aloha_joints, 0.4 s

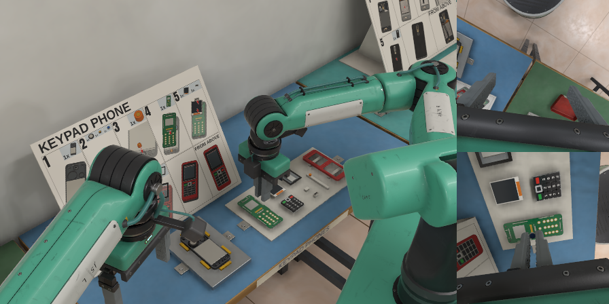R joints 82 78 -83 126 88 -91 -23, 438 -380 64, -1 0 -100, -94 34 1, 9. L joints 110 30 -81 115 -66 99 -92, 434 70 267, 0 0 -100, 0 100 0, 110. Torso joints 525. Camera 61 505 987, 35 -68 -64, -89 -46 0
[1.920, 0.528, -1.416, 2.015, -1.152, 1.731, -1.598, 1.00, 1.428, 1.362, -1.446, 2.195, 1.539, -1.583, -0.396, 0.08, 0.525]

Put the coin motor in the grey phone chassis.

[1.922, 0.528, -1.414, 2.013, -1.149, 1.732, -1.597, 1.00, 1.444, 1.080, -1.468, 2.111, 1.516, -1.598, -0.201, 0.08, 0.524]
